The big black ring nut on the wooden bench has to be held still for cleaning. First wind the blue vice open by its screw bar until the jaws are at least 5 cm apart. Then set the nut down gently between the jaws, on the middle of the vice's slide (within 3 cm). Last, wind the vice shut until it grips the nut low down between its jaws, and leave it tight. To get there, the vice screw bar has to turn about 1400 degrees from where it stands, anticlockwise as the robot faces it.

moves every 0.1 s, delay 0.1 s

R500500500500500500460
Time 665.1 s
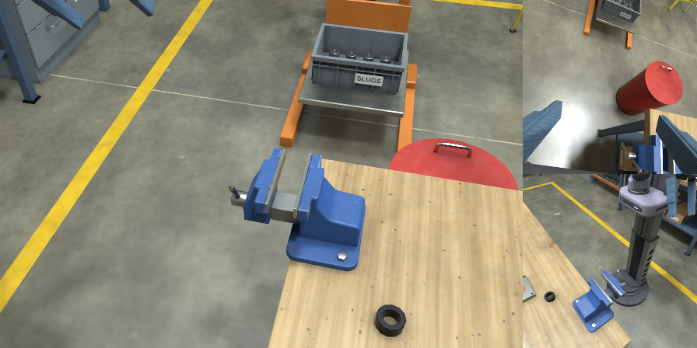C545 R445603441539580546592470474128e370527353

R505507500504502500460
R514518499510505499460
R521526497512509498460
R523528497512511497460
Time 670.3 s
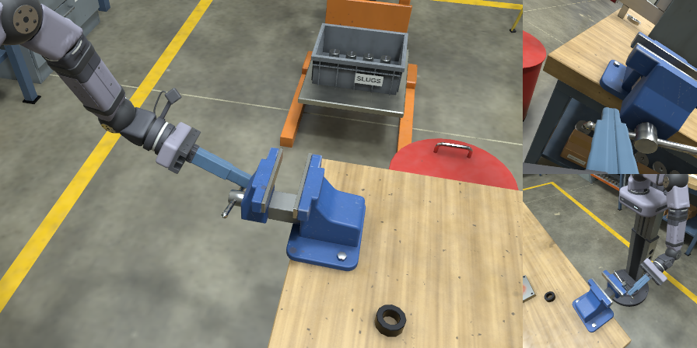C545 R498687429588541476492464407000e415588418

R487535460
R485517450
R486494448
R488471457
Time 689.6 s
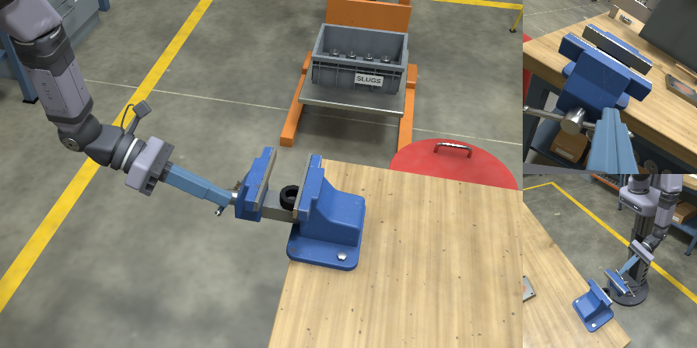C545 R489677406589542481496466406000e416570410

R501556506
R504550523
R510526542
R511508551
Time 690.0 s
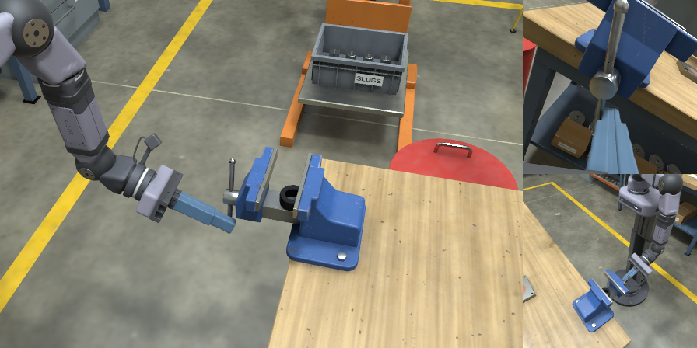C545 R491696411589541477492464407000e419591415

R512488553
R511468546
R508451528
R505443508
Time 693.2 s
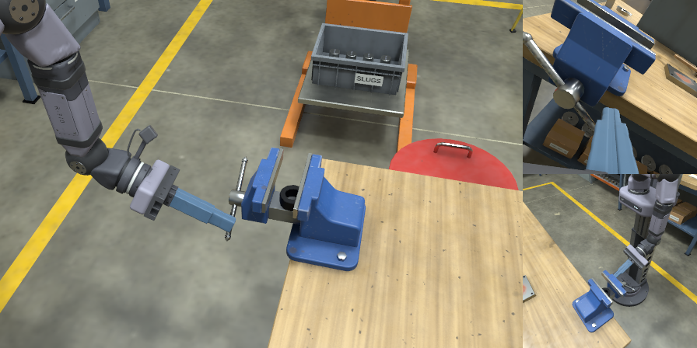C545 R490685402588542478494464407000e421579410

R500501500
R500501501
hold
hold
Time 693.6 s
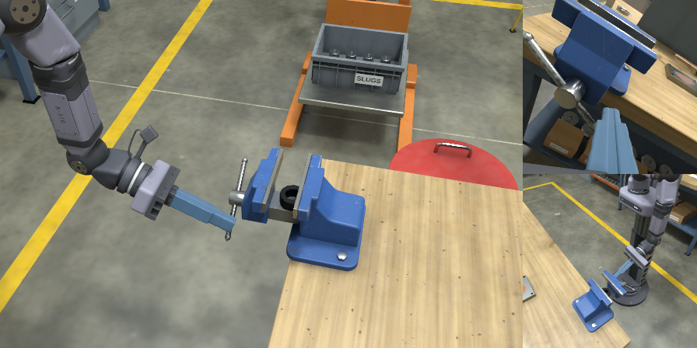C545 R491685402588542478494464407000e421579410

hold
R503520510
R506539523
R509539538
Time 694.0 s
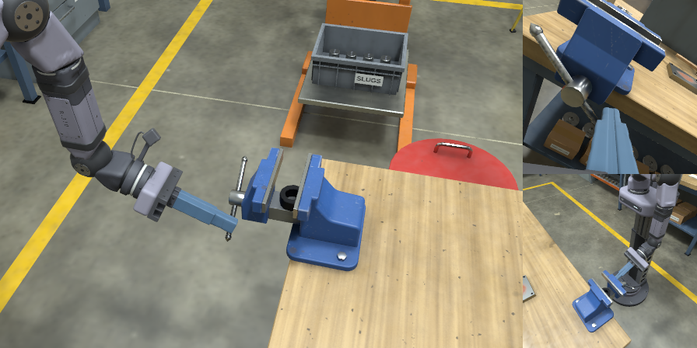C545 R492689405588541478493465407000e421583411

R511526547
R513501553
R512482551
R510461538
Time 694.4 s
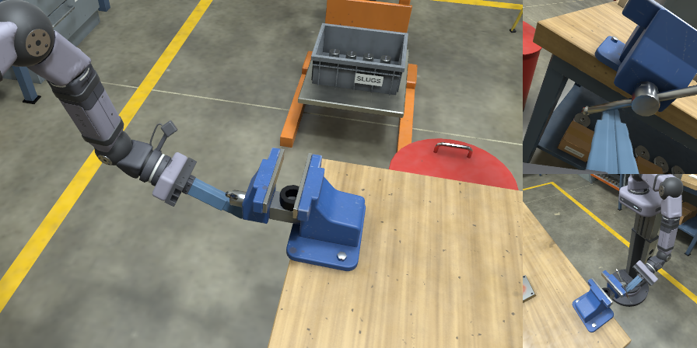C545 R496696422588542476492464407000e418596417

R507449522
R503443500
R499445482
R494464462
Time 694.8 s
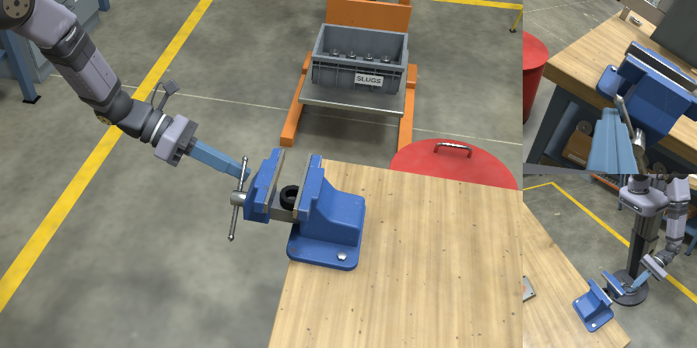C545 R497676427588543478494464407000e415581416

R491483449
R490505445
R491523448
R493542465
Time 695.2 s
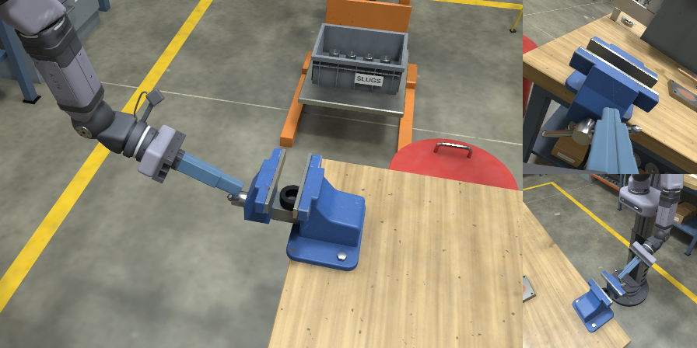C545 R494673409588543481496466406000e417569409

R497553482
R501556504
R504551521
R509528541
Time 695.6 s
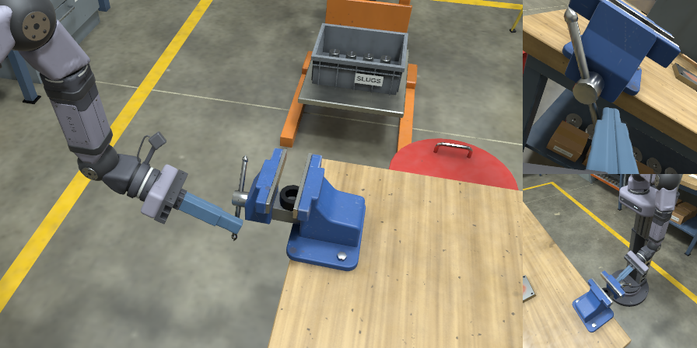C545 R494693407589541478494465407000e422586412

R511509551
R511489553
R511468545
R508452527
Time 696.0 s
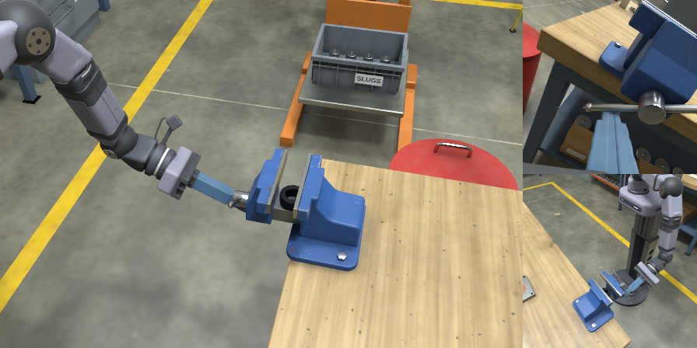C545 R498694425588542477493464407000e418595417

R505443509
R500445489
R495456468
R492478453
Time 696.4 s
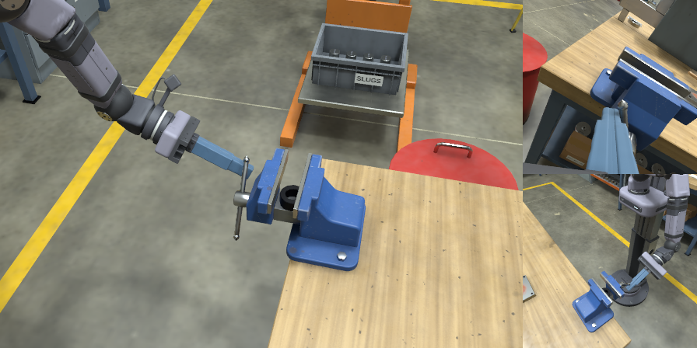C545 R498674425587543478495465407000e415577414

R491496446
R491517448
R492537458
R496550478
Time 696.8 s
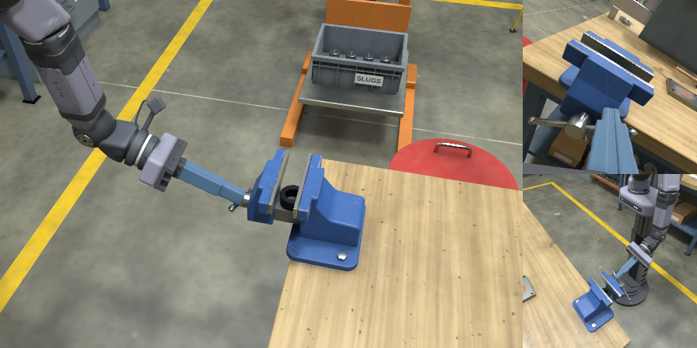C545 R495675407589542480496466406000e419570408

R499557496
R503553516
R508538535
R511515549
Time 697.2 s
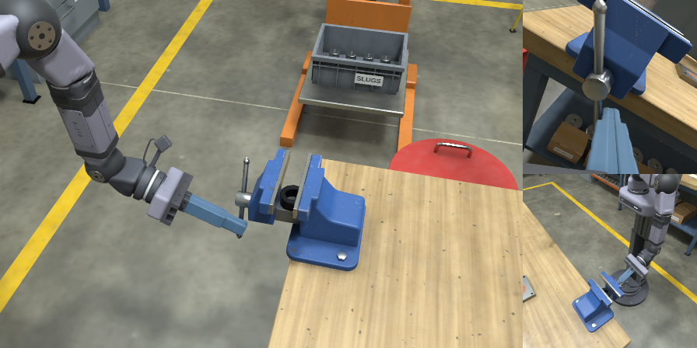C545 R496694407589541478493465407000e423590412

R512498554
R511476548
R509457535
R505446514
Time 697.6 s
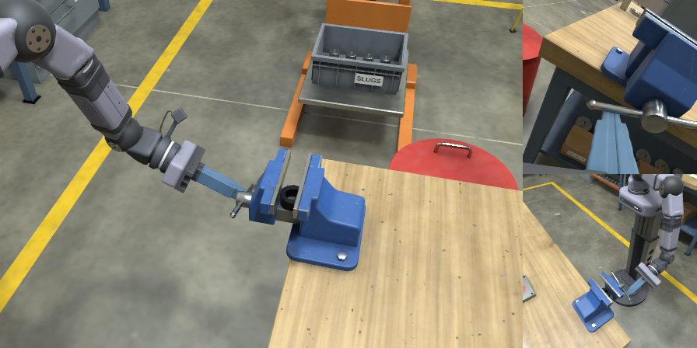C545 R500691426587542476493464407000e418594417

R502442497
R497452476
R492470457
R491491448
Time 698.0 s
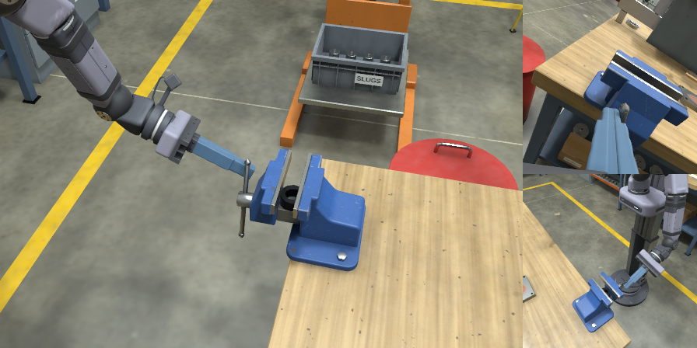C545 R499672422588543479495465407000e416574412

R490509445
R491530454
R494545468
R496546484
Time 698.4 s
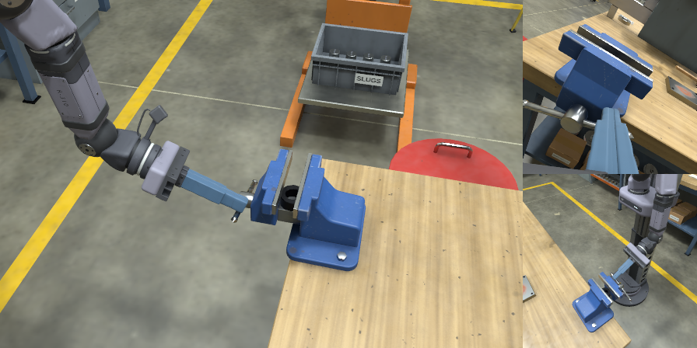C545 R496678405589541481495466406000e421572407

R497539493
R499521499
hold
hold
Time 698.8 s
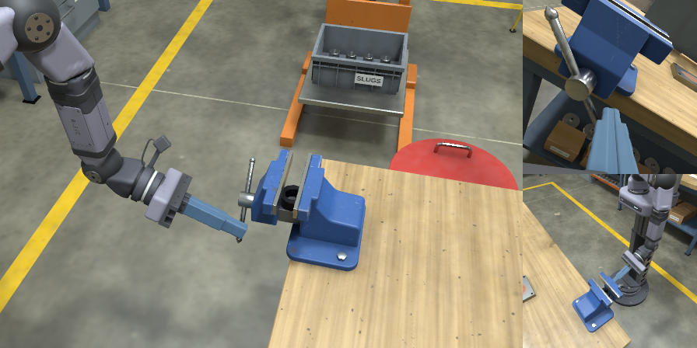C545 R496690402588542478494465407000e424586410

hold
R499503501
R500505503
R500506504
R500506505
